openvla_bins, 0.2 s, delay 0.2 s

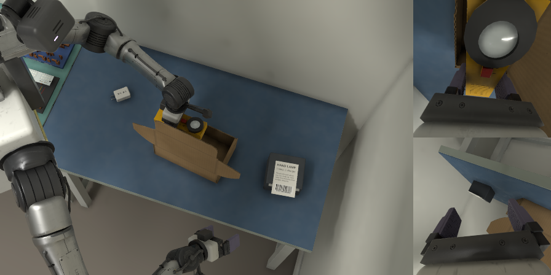R 49 301 1679, 68 -27 69, -73 -15 66, 94. L -104 -57 1786, -12 44 89, -39 80 -45, 54. Base. Camera 1780, 4 -38 -92

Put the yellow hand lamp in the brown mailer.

128 128 128 128 128 128 255 140 136 128 137 127 132 124 128 128 128
